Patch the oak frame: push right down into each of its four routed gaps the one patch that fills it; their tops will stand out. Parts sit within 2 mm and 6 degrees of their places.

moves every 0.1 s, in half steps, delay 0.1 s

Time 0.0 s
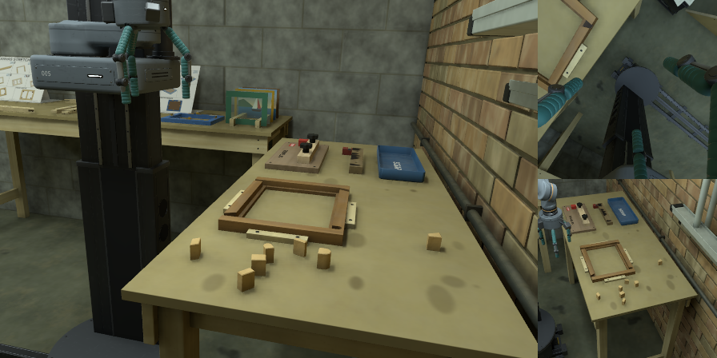C517 R442525459504600501465503406128e426411500

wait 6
B500500502
B500501509
B500503521
B500505533
B500506543
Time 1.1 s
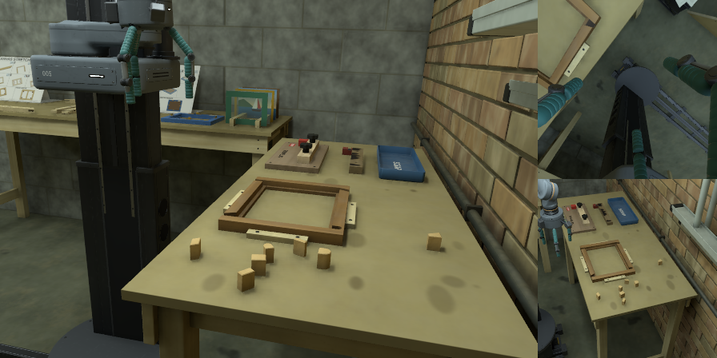C517 R444525461504600501468503405128e427411501

B500507553
B501508561
B502509569
B502509574
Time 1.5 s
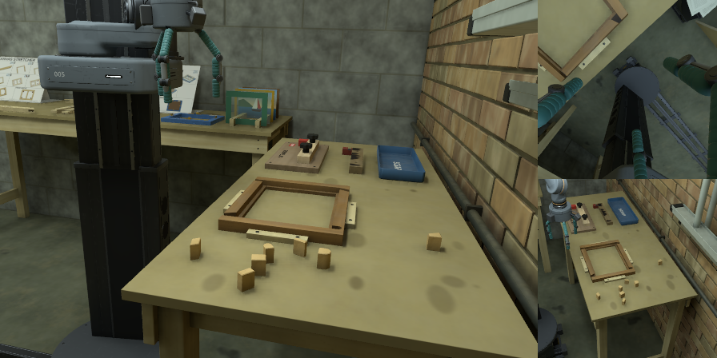C517 R459525470504600502483502401128e435411507

B502509576
B502509578
B503509577
B504508576
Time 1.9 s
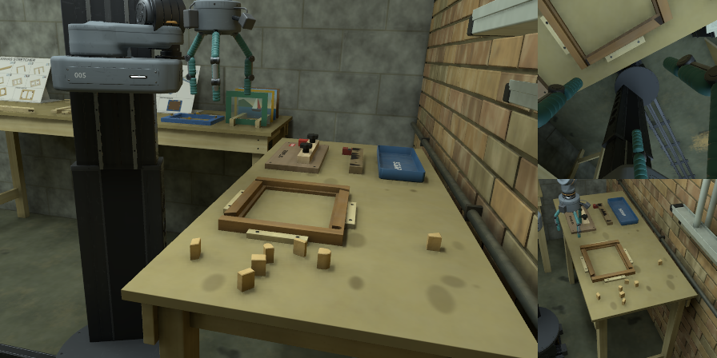C517 R476525487503600503506502400128e445411518

B504507571
B503506566
B503506559
B503504550
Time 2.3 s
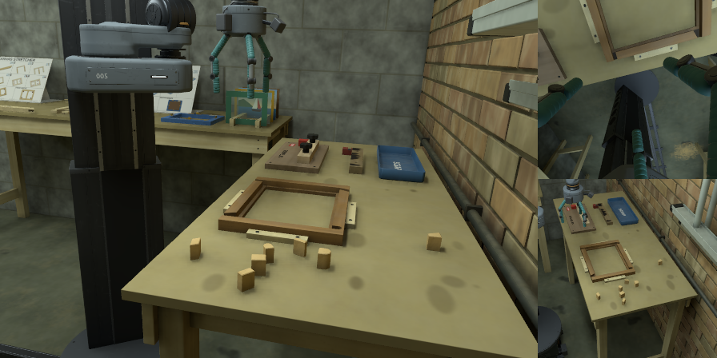C517 R488525506502600503527502404128e451411529

B503503539
B502502529
B501502518
hold
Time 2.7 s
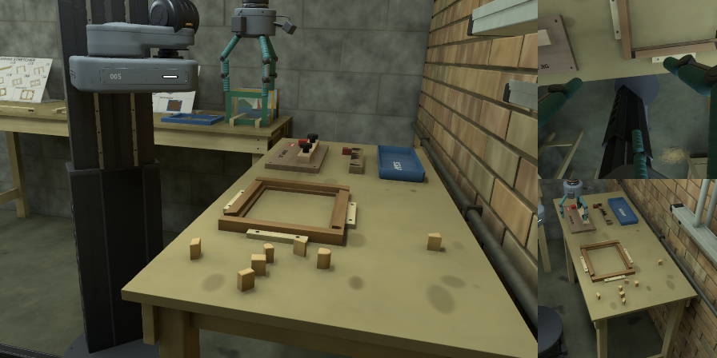C517 R493525518502600503539502408128e454411536

hold
hold
hold
hold
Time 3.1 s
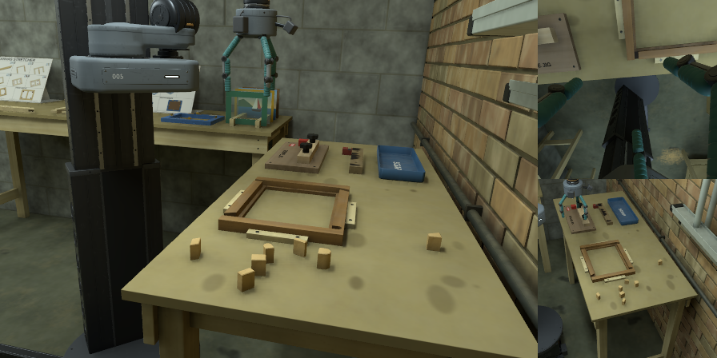C517 R493525519502600504540502409128e454411537

hold
R500504500
R499514498e500514500
R500526500e498528501
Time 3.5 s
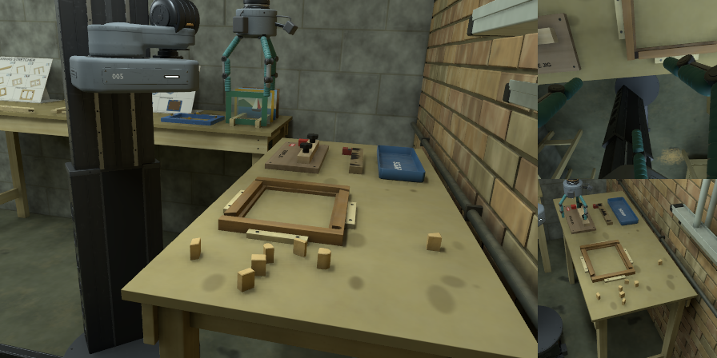C517 R493525519502600504540502409128e454411536

R501538502e498538501
R500548500e504542498
R500552500e507544497
R500544500e504542498
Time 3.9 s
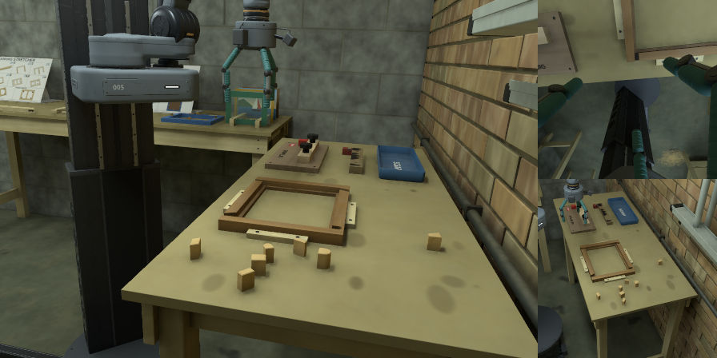C517 R493534519502600504540503409128e454419536

R500540500e500540500
R500540500e500540500
R500540500e500540500
R500538500e498540501
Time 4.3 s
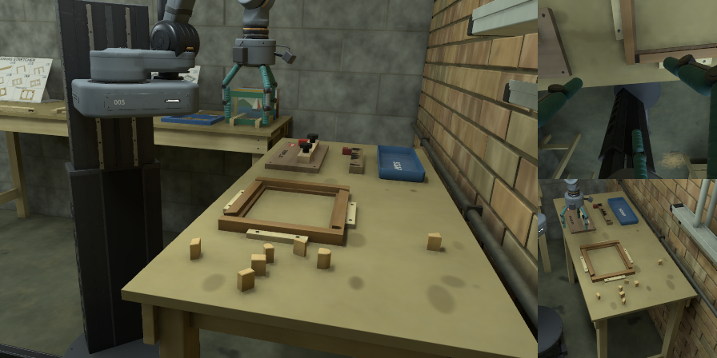C517 R493543519502600504540503409128e455428536

R500536500e496540502
R500540500e498542501
R500542500e500542500
R500544500e502542499
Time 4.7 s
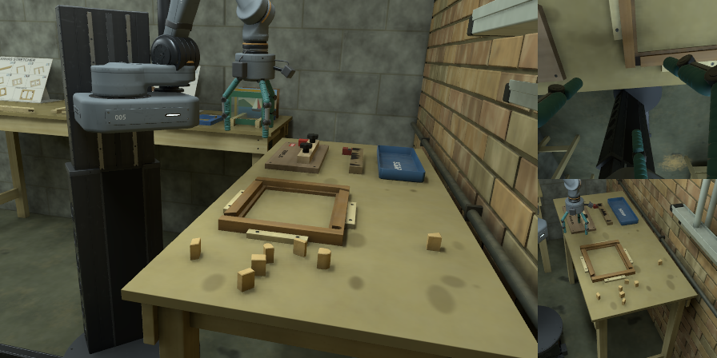C517 R493552519502600504540503409128e455437536

R500540500e500540500
R500538500e498540501
R500530500e493538503
R500518500e491528504
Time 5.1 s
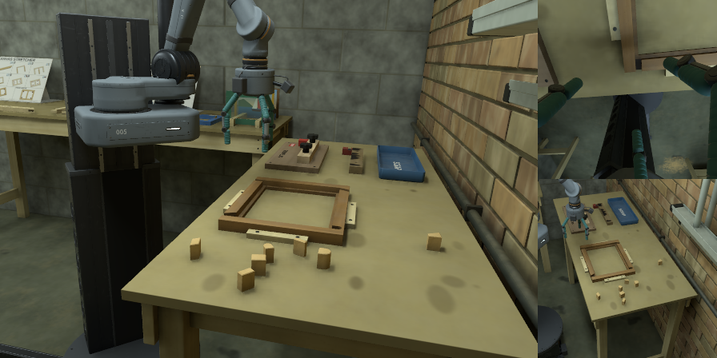C517 R493561519502600504540503409128e455446536

R500506500
hold
hold
hold
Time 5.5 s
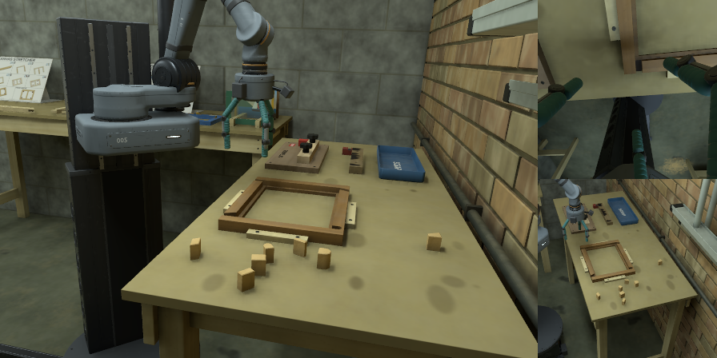C517 R493563519502600504540503409128e453449537

hold
R505500496500496500460
R512500487500492500460
R532500467497480497460
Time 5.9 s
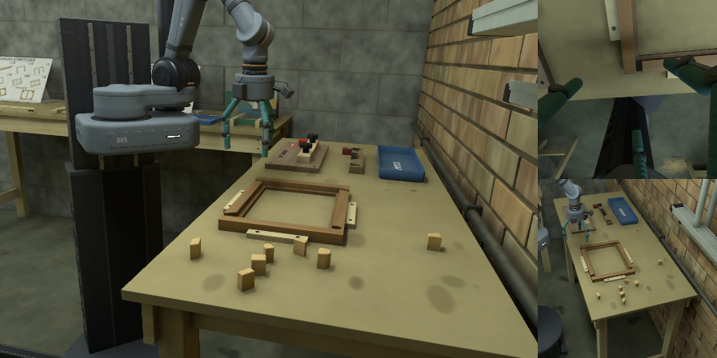C517 R494563519502600504541503409127e454449536

R551500446495468493460
R570496428491456484460
R580494417487448473460
R581490419478448463460
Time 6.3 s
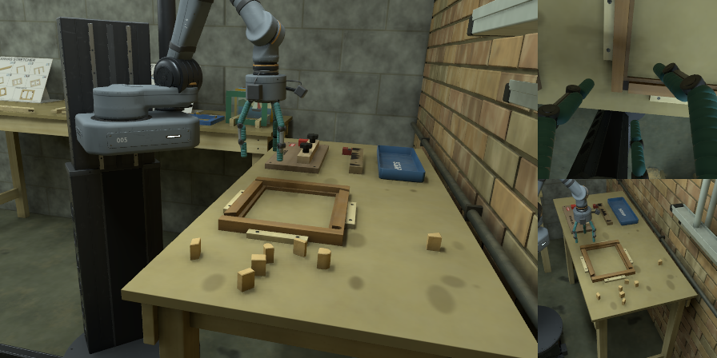C517 R504563508507600501561496421096e460451530

R579488424474452459460
R566488434474460463467
R553490444475468471500
R543494452477474477500
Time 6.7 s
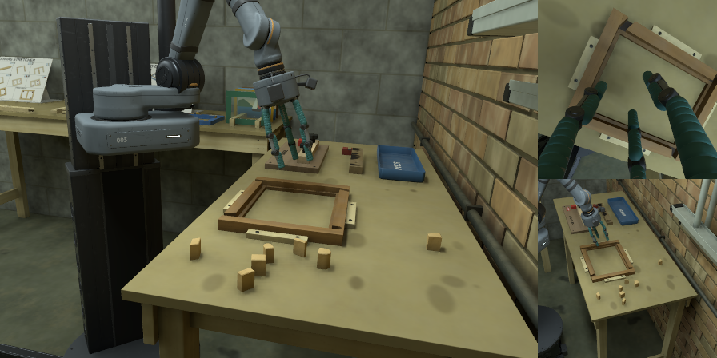C517 R522560490536593490580464453055e461451522

R541494457477476481500e508516494
R550494447474472485500
R570494428467464494500
R586496408461456501500
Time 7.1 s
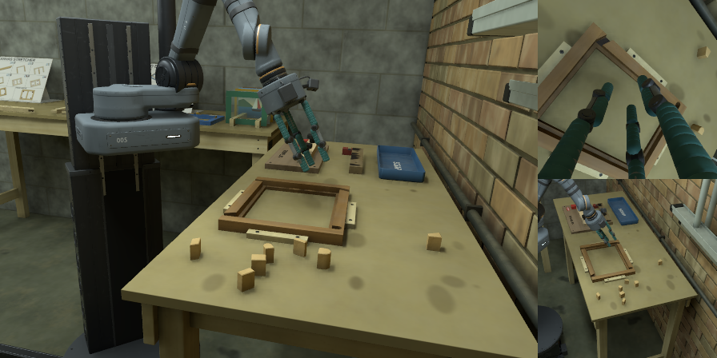C517 R532559479550585483583448479045e466456517

R594498403463454504500
R594498407464454506500
R593496410464454506500
R594500409467452509500
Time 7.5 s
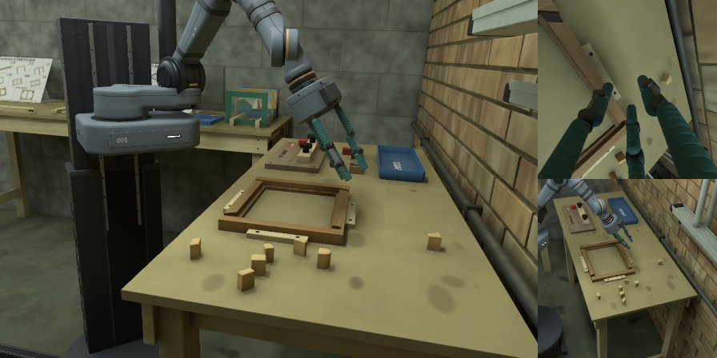C517 R552559459552583478585452522045e479463503

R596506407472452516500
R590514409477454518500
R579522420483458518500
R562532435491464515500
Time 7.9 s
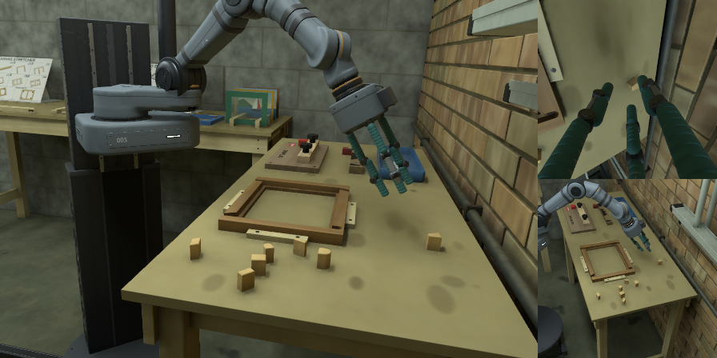C517 R571562440548585480576471558045e493478484

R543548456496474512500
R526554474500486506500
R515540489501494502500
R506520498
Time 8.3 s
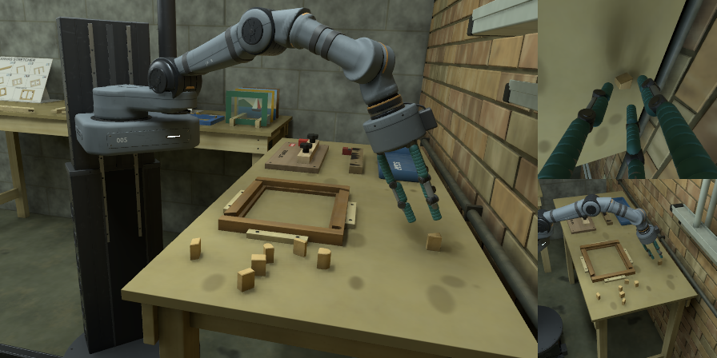C517 R579570432543589486568478571045e499492474

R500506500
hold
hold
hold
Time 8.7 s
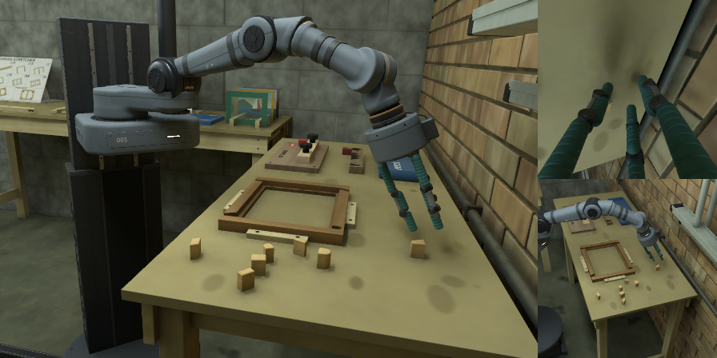C517 R579573431544589486567478571045e499494473

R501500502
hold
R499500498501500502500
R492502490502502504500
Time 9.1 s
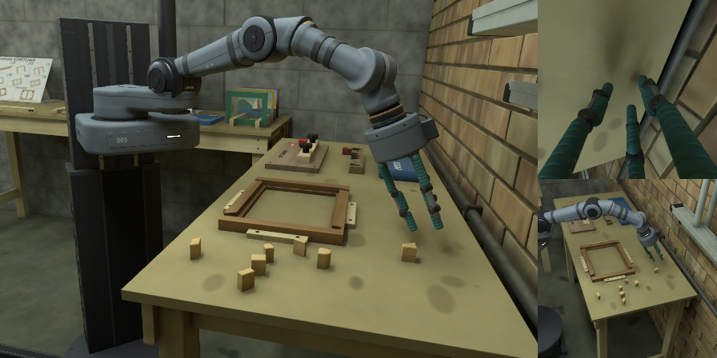C517 R579573431544589486567478571045e499494474

R479502481499504507500
R460502467496508512500
R452500462497510514500
R460500467498510512500
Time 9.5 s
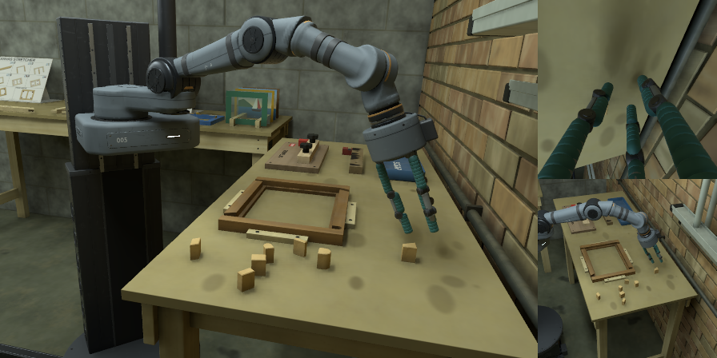C517 R575573427539591484570483569045e499495472

R477502481499506507500
R491502495
R497500499
hold
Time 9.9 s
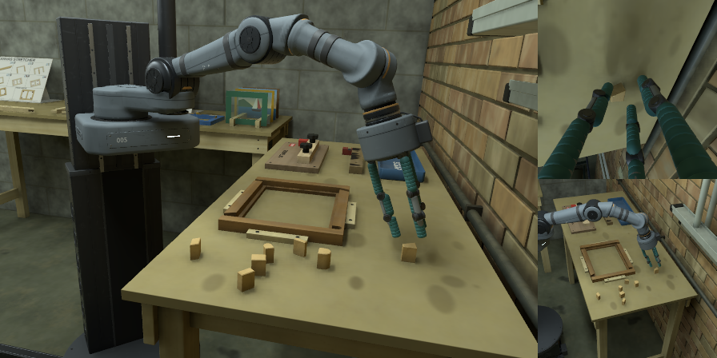C517 R569573422533593481574487566045e498495470

hold
hold
R497502499
R494502496
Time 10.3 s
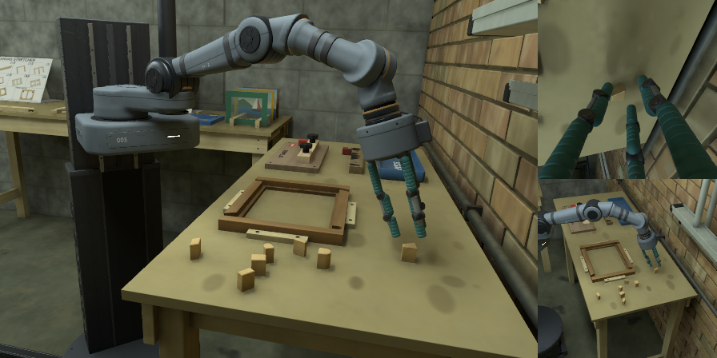C517 R569573422532593481574487566045e497495470

R489508489500502500500
R488516486502504499500
R492524486
R497528486500502500492
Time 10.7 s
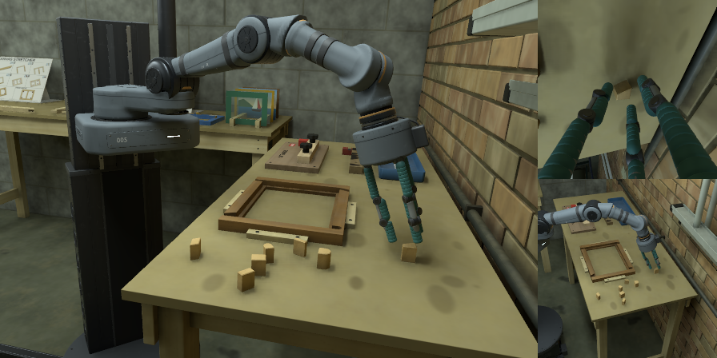C517 R567576420532593481575487564045e497495469

R503522492
R505512496
hold
hold
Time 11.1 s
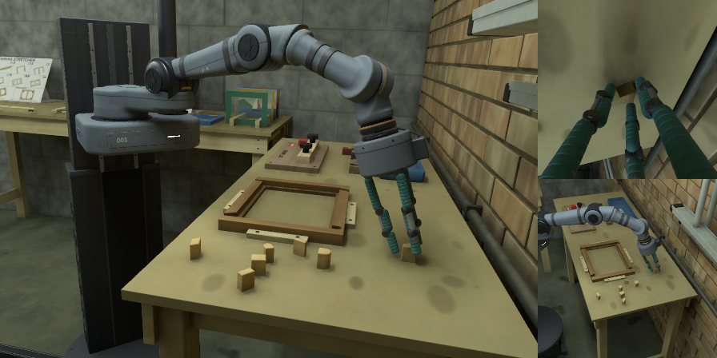C517 R567580418532593481576487564037e497498467

R500500500500500500486
hold
hold
hold
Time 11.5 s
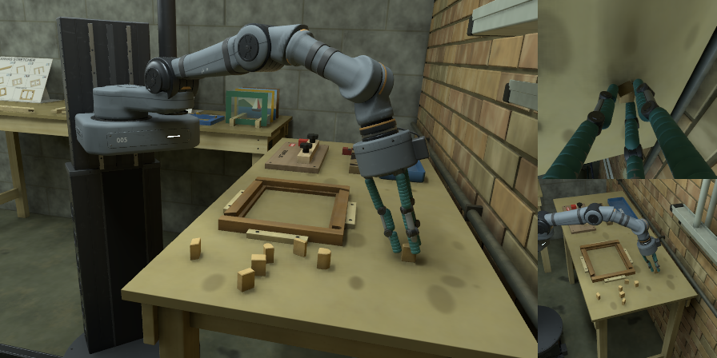C517 R567580418532593481576487564028e497499467

hold
R500500500500500500493
hold
R500500500500500500504
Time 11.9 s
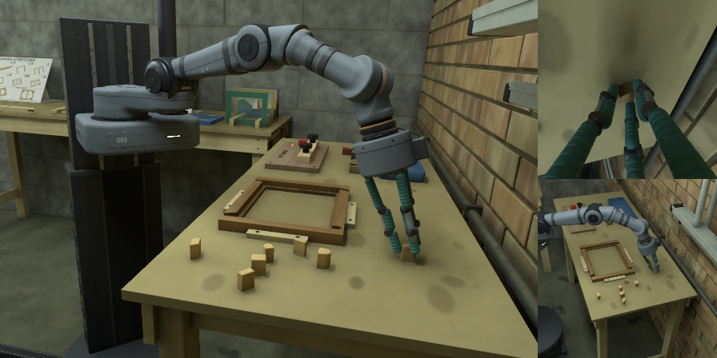C517 R567580418532593481576487564028e497499467

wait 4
R500494500
R500486500
R498468501
R497452503
R486454512500496500500
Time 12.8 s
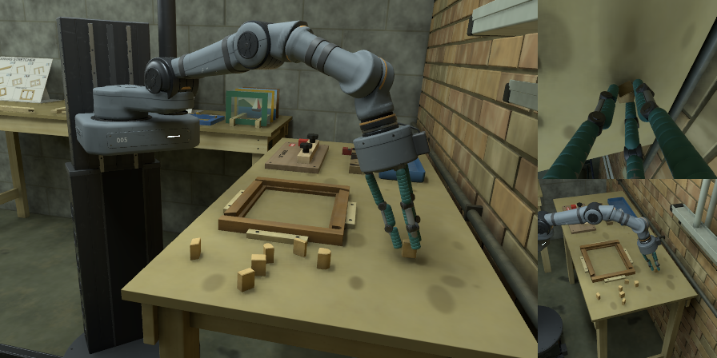C517 R567576418532593481576487564028e497497467

R472466522500492500500
R450480542501488502500e470430538
R431492559502484504500
R418500568502482504500
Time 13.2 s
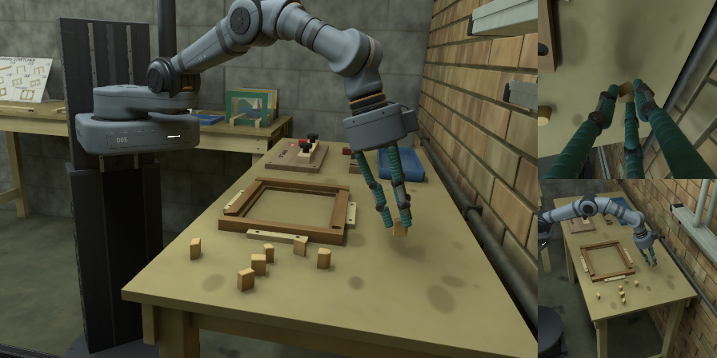C517 R561569423534593482572487568028e492484472

R412502571502480504500
R409502574503480503500
R412502575503480503500
R417502571502480504500
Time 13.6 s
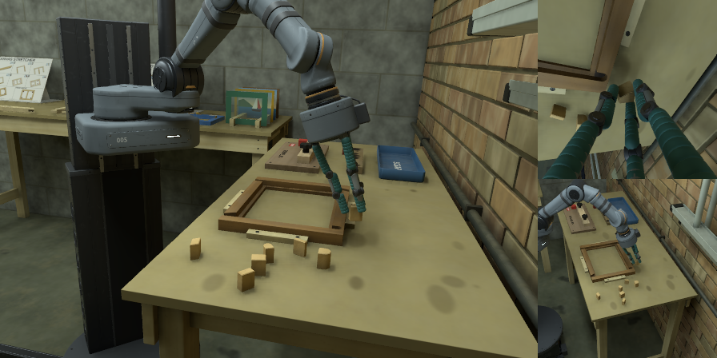C517 R540568440536593488560487579028e478465484

R425504564502482504500
R442512548503486503500
R461524531503490503500
R481540517503494501500
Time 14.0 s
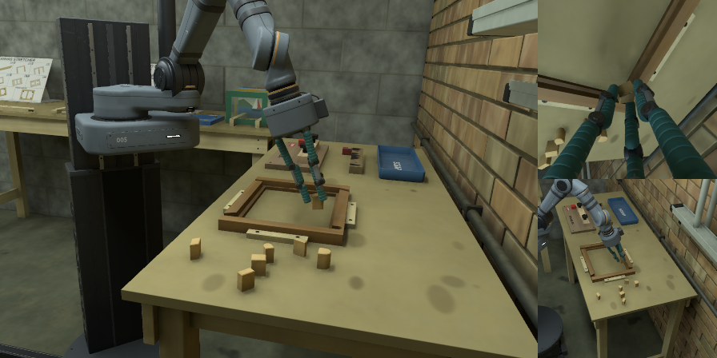C517 R527569451536593491552488585028e472460489

R494548507e515526489
R499538503
R500522500
hold
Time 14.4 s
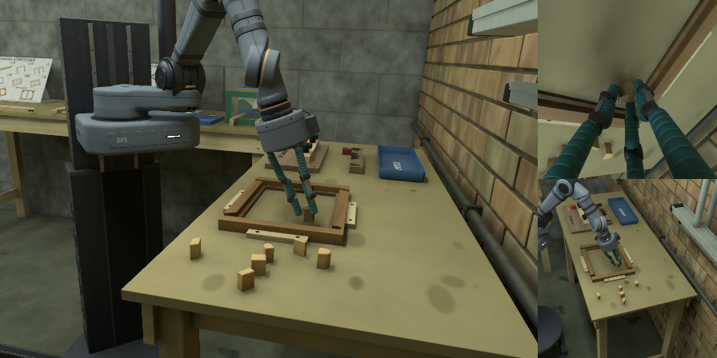C517 R524578453536593493550487586028e474463487

R499502498
hold
hold
R500502500
R500504500
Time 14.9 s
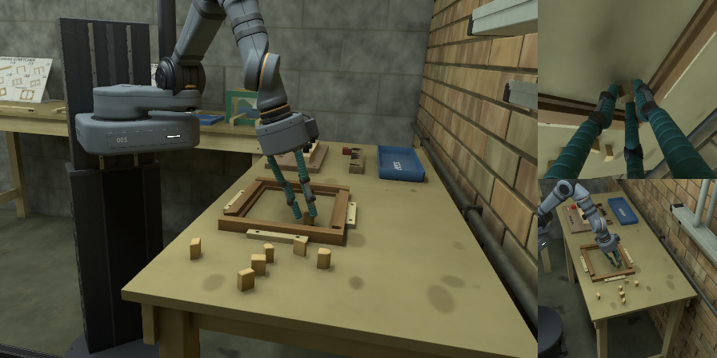C517 R524579453536593493550487586028e474464487

R500506500
R501506502
hold
R500504500
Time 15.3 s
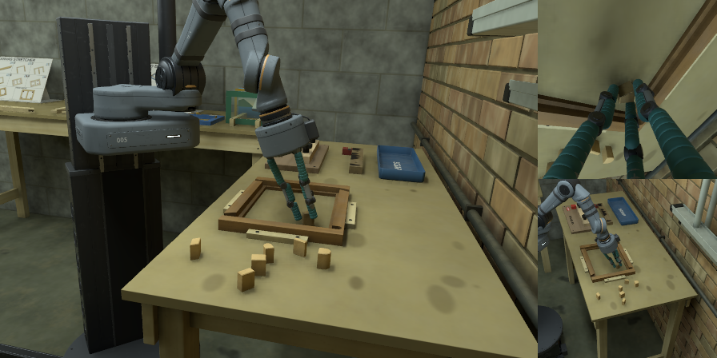C517 R524580453536593493550487586028e475465487

R500500500
hold
hold
hold
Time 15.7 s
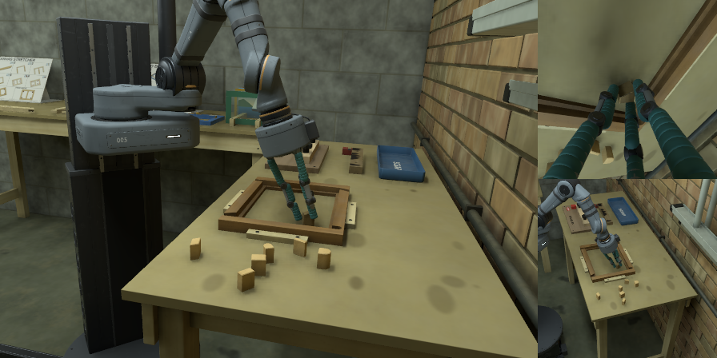C517 R524580453535593493550488586028e475465487

hold
hold
R500500500500500500520
hold
hold
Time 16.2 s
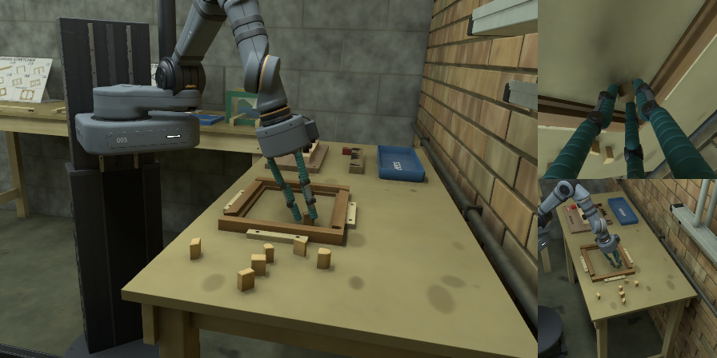C517 R524580453535593493550487586036e475465487

hold
hold
hold
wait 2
R500500500501502502500
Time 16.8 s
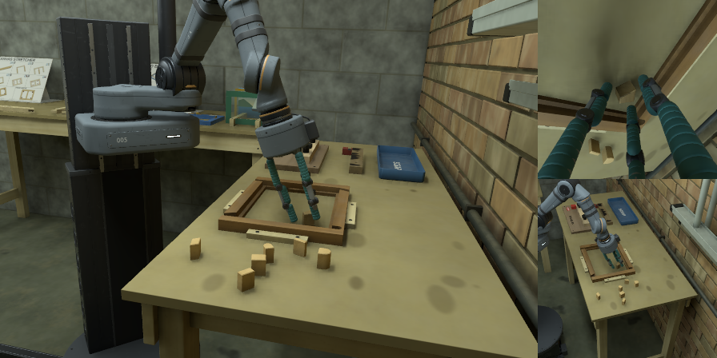C517 R524580453536593493550487586048e475465487

R500498500502508506500
R502496499506520510500
R502496499509530516500
R503496497511540521500e525512509
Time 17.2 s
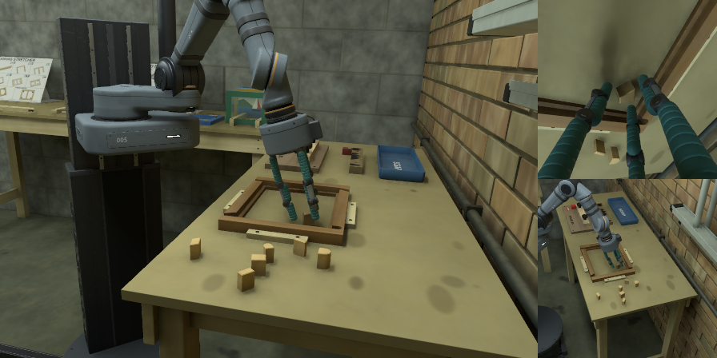C517 R524579453530595493559488580048e476464486

R502498495515554526500
R500502494515560531500
R501504491514554529500
R501506493511540521484
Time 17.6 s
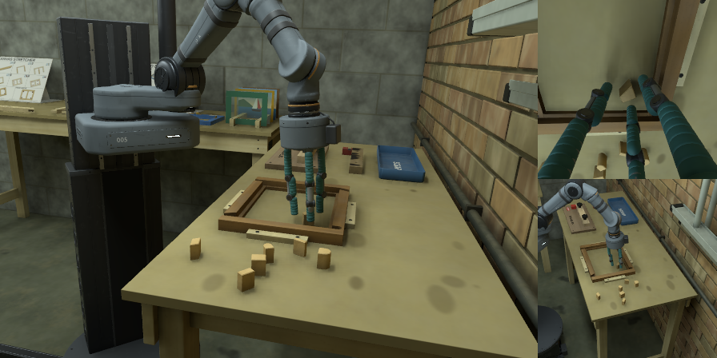C517 R525579453508600497586495551048e483468486

R499504498505524511500
R499502503502510504460
R499500503501504502460
R500500500500502500460
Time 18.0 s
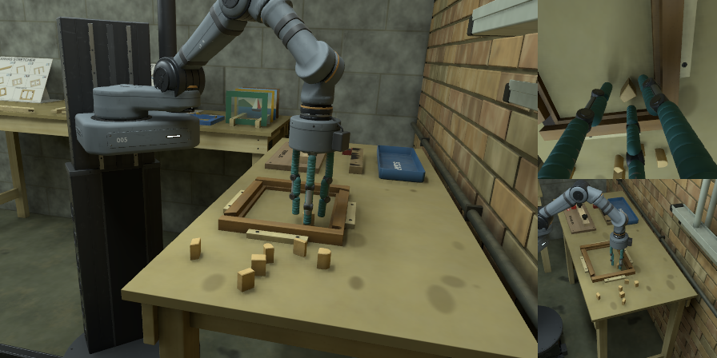C517 R525580452500600500593500537047e487473483

R502500499500500500460
R500500500500498500461
hold
hold
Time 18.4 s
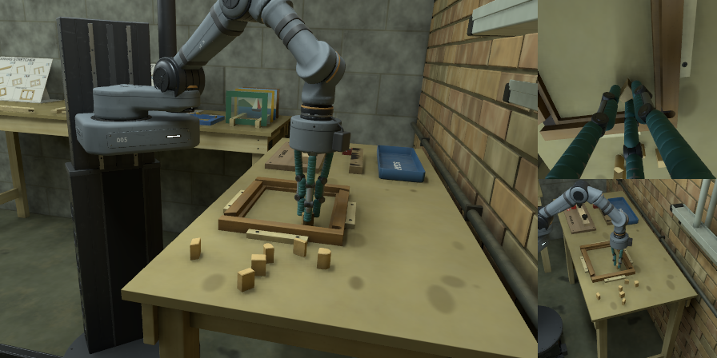C517 R525580452499600500593500537019e488474483

hold
hold
hold
hold
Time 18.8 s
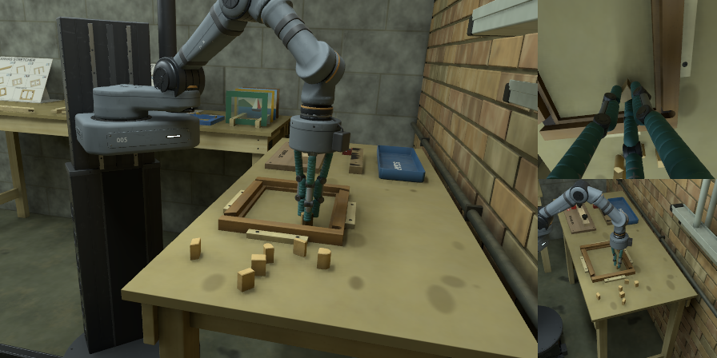C517 R525580452499600500593500537018e488473483

hold
R500494500
R500484500
R500466500
R498452501
R489450500500504500500
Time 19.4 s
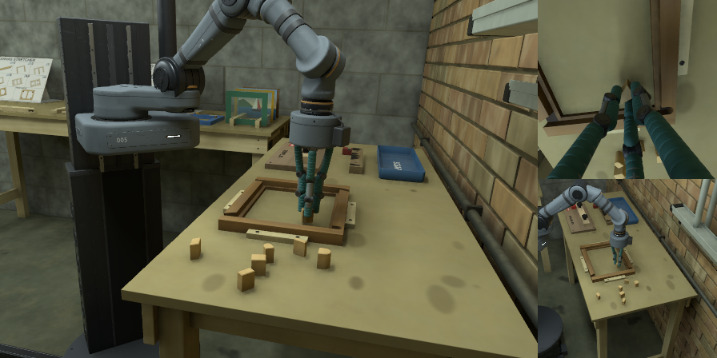C517 R525576452500600500593500537018e486472484

R473458498500508500500
R446476496501516502500
R420490496503524501500
R400498494500530500500
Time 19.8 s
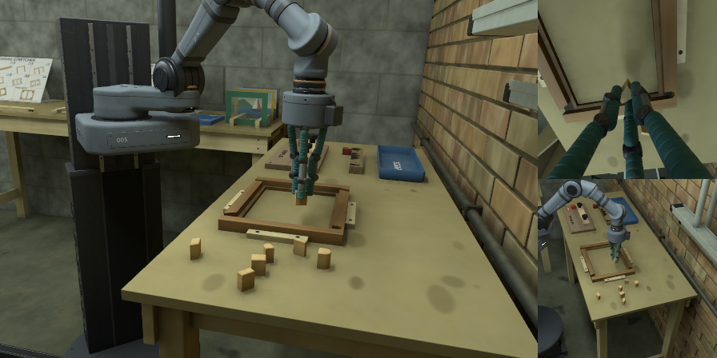C517 R519568452500600500595500531018e480465486

R389500494501532502500
R388504496501532502500
R398510494501528502500
R422518495502522504500
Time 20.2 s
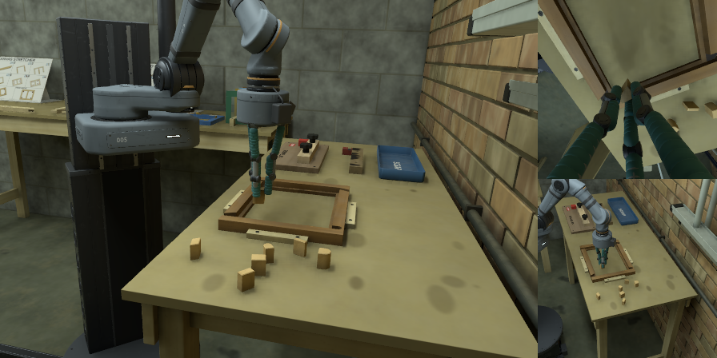C517 R496568450501600500600499508018e468458488

R449522497502516504500
R476520499
R491512499
R498506501
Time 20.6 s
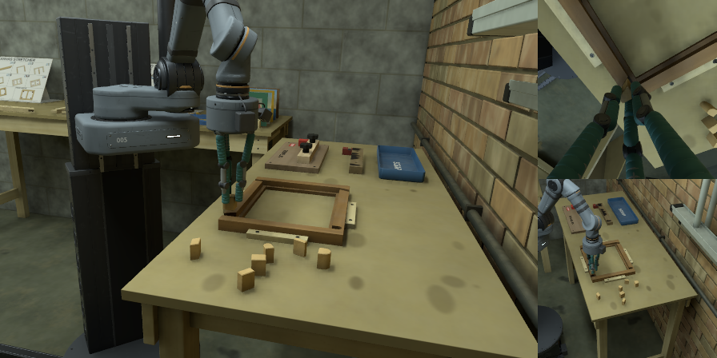C517 R484572450500600501600500496018e463457486

R500502500
hold
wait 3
R502500499
R503502497497500499500
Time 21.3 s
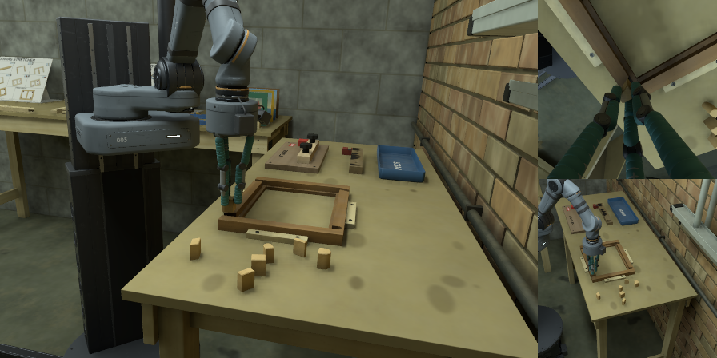C517 R484572450499600501600501496018e463457485

R503504497
R502506499
R500508500
R500508500
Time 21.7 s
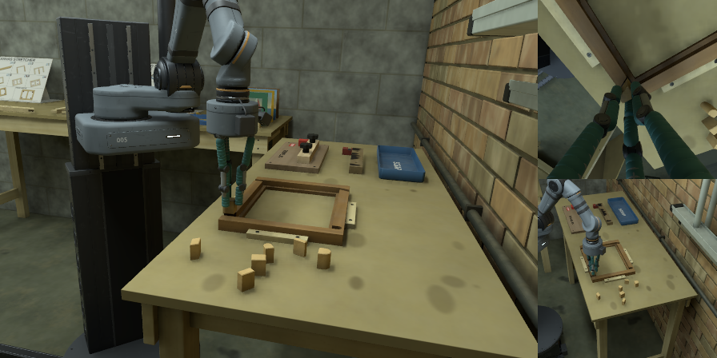C517 R484573449500600500600500496018e463458485

R500508500
R500508500
R500510500
R498510501
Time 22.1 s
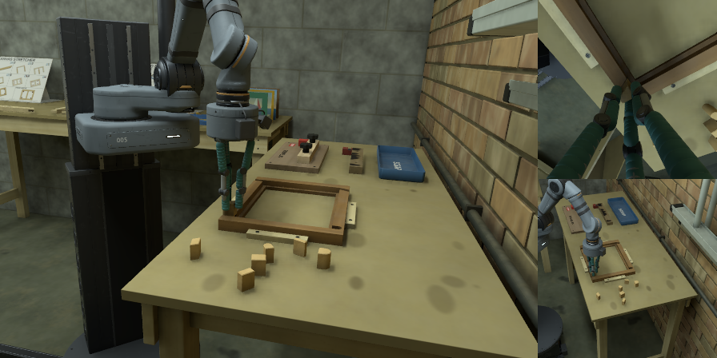C517 R484575449500600500600500496018e464459484

R498510501
R500510500
R500510500
R500508500
